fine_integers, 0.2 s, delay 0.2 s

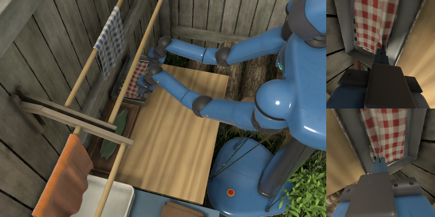R 755 -193 48, 44 6 -90, 89 12 45, 2. L 724 0 50, 44 6 -89, -89 -12 -45, 2. Base. Camera 152 812 1423, 25 -47 -85, -91 -41 -5
75452,-19275,4822,18367,21090,4957,240,72413,-38,4965,-20768,18146,-4282,177,0,0,0

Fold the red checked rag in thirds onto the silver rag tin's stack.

75377,-19325,4599,18408,21138,4874,189,72349,-43,4724,-20814,18188,-4202,0,9,-12,-2
